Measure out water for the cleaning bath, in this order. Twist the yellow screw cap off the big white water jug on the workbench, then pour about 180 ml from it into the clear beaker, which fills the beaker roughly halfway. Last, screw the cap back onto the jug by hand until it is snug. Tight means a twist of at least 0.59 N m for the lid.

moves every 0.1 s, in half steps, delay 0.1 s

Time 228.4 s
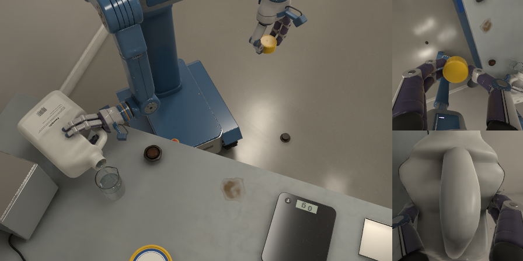C560 R399751392417501444505400492113t500427642i512558648m488555648e440670445 L533692426495600493428492431037t500525645i512472646m488470646e507634513

hold
hold
hold
hold
Rt500551501i500470499m500468497
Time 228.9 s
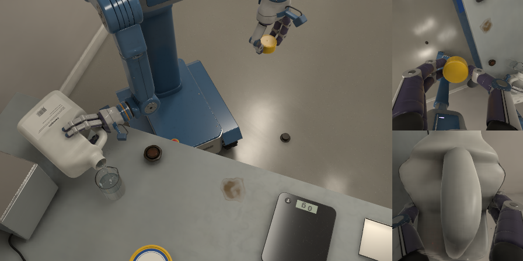C560 R399751392417501444505400492113t500427642i512558648m488555648e440670445 L533692426495600493428492431037t500525645i512472646m488470646e507634513

R501486508498500502500
R501484508492500497500
R501484508490500495500
R501484508492500495500
R501484508492498495500
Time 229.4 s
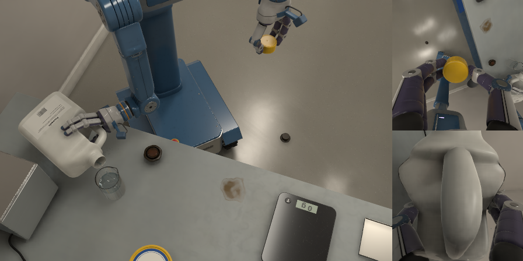C560 R399750392417502444496400501112t500427642i512558648m488555648e440669446 L533692426495600493428492431037t500525645i512472646m488470646e507634513

R501484510492498497500
R501486510496500500500
R501486508
R500488506
hold
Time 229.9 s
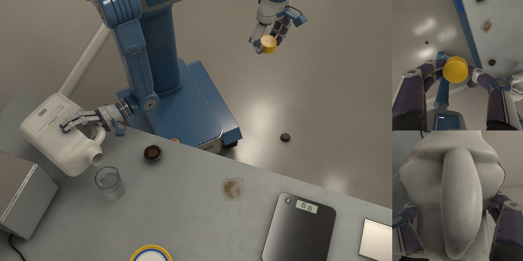C560 R399749392417503444493400505112t500427642i512558648m488555648e440667446 L533692426495600493428492431037t500525645i512472646m488470646e507634513

hold
hold
hold
hold
hold
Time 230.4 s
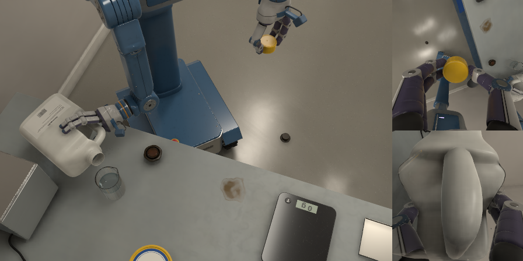C560 R399749392417503444493400505112t500427642i512558648m488555648e440667446 L533692426495600493428492431037t500525645i512472646m488470646e507634513

hold
hold
hold
R501486508500500504500
R503484508498500502500
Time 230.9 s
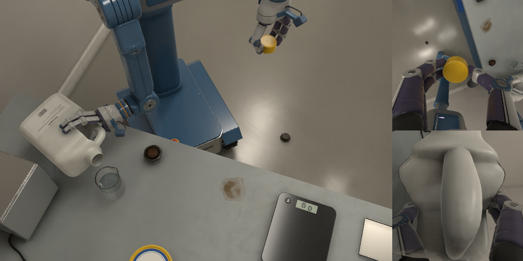C560 R399749392417503444492400506112t500427642i512558648m488555648e440667446 L533692426495600493428492431037t500525645i512472646m488470646e507634513

R503480508496500500500
R502474506494500496500
R502470506492500495500
R502468506489500493500
R502468506485498491500
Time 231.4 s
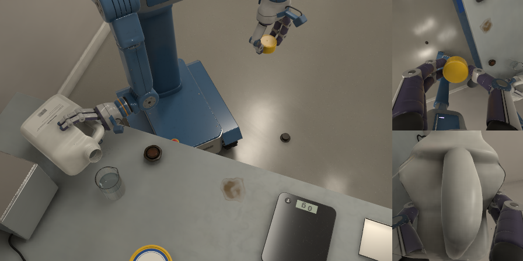C560 R399745392417506444483402515112t500427642i512558648m488555648e439662449 L533692426495600493428492431037t500525645i512472646m488470646e507634513

R502470506483498489500
R503476508485500487500
R503478508483500487500
R501482510481500487500
R501486510481500485500
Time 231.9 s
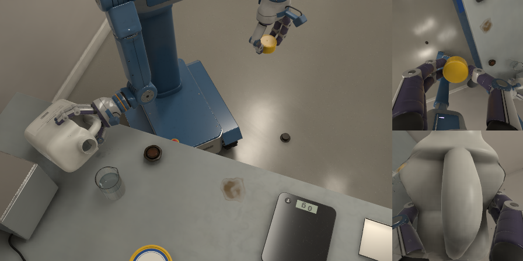C560 R399742391419509442467412533112t500427642i512558648m488555648e438657452 L533692426495600493428492431037t500525645i512472646m488470646e507634513

R499488510481500485500
R499488510481500485500
R499488510481500485500
R499488512481500485500
R501488512481500485500
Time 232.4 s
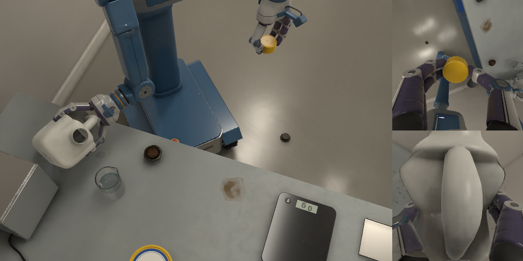C560 R399742392421513440450429550112t500428642i512558647m488556648e436655453 L533692426495600493428492431037t500525645i512472646m488470646e507634513

R501488512481500483500
R499488510481500483500
R499488510481500485500
R499490510479500483500
R499490512479500483500
